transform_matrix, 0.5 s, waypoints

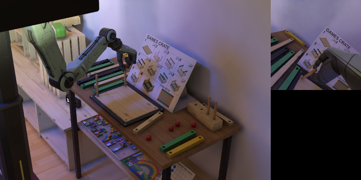R 632 117 142, 0 0 -100, 100 -2 0, 6, tips 17 38 149, 24 72 150, 8 54 85, -14 51 75. Base. Camera -605 -1615 1289, 51 68 -52, 80 -60 0
matrix: 0.018 1.000 0.005 0.632 1.000 -0.017 -0.004 0.117 -0.003 0.005 -1.000 0.142; gripper: 0.006; thumb: 0.017 0.038 0.149; index: 0.024 0.072 0.150; middle: 0.008 0.054 0.085; ring: -0.014 0.051 0.075
base: 0.000 0.000 0.000

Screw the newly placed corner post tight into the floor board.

matrix: 0.018 1.000 0.002 0.632 1.000 -0.018 -0.004 0.117 -0.004 0.002 -1.000 0.142; gripper: 0.000; thumb: 0.014 0.053 0.149; index: 0.030 0.058 0.148; middle: 0.008 0.053 0.085; ring: -0.013 0.051 0.074
base: 0.000 0.000 -0.001
